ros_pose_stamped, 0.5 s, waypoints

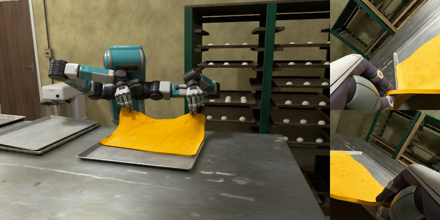R 464 109 125, 28 28 -92, 94 13 32, 1, tips 15 39 122, 24 54 121, 7 55 124, -8 28 67, -17 30 58. L 530 422 124, 32 12 -94, -95 3 -32, 0, tips 15 -39 123, 24 -54 121, 6 -54 124, -8 -28 68, -16 -30 58. Camera 1800 401 424, -97 -9 -22, -8 100 -2
right_pose: {position: {x: 0.4643, y: 0.1086, z: 0.1249}, orientation: {x: 0.628, y: 0.751, z: 0.202, w: 0.016}}
right_gripper: {position: 0.0009}
right_thumb: {thumb_x: 0.0148, thumb_y: 0.0387, thumb_z: 0.1222}
right_index: {index_x: 0.0240, index_y: 0.0542, index_z: 0.1210}
right_middle: {middle_x: 0.0070, middle_y: 0.0551, middle_z: 0.1239}
right_ring: {ring_x: -0.0080, ring_y: 0.0281, ring_z: 0.0666}
right_little: {little_x: -0.0167, little_y: 0.0304, little_z: 0.0577}
left_pose: {position: {x: 0.5298, y: 0.4219, z: 0.1245}, orientation: {x: -0.692, y: 0.700, z: -0.070, w: 0.161}}
left_gripper: {position: 0.0003}
left_thumb: {thumb_x: 0.0151, thumb_y: -0.0388, thumb_z: 0.1227}
left_index: {index_x: 0.0240, index_y: -0.0540, index_z: 0.1209}
left_middle: {middle_x: 0.0060, middle_y: -0.0542, middle_z: 0.1237}
left_ring: {ring_x: -0.0081, ring_y: -0.0285, ring_z: 0.0678}
left_little: {little_x: -0.0163, little_y: -0.0305, little_z: 0.0583}

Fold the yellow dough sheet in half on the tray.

right_pose: {position: {x: 0.4607, y: 0.1084, z: 0.1303}, orientation: {x: 0.627, y: 0.751, z: 0.207, w: 0.020}}
right_gripper: {position: 0.0000}
right_thumb: {thumb_x: 0.0171, thumb_y: 0.0559, thumb_z: 0.1150}
right_index: {index_x: 0.0217, index_y: 0.0454, index_z: 0.1178}
right_middle: {middle_x: 0.0057, middle_y: 0.0452, middle_z: 0.1191}
right_ring: {ring_x: -0.0080, ring_y: 0.0281, ring_z: 0.0636}
right_little: {little_x: -0.0158, little_y: 0.0312, little_z: 0.0571}
left_pose: {position: {x: 0.5270, y: 0.4228, z: 0.1300}, orientation: {x: -0.691, y: 0.699, z: -0.076, w: 0.168}}
left_gripper: {position: 0.0000}
left_thumb: {thumb_x: 0.0170, thumb_y: -0.0569, thumb_z: 0.1152}
left_index: {index_x: 0.0217, index_y: -0.0455, index_z: 0.1177}
left_middle: {middle_x: 0.0054, middle_y: -0.0444, middle_z: 0.1191}
left_ring: {ring_x: -0.0081, ring_y: -0.0285, ring_z: 0.0633}
left_little: {little_x: -0.0162, little_y: -0.0305, little_z: 0.0569}
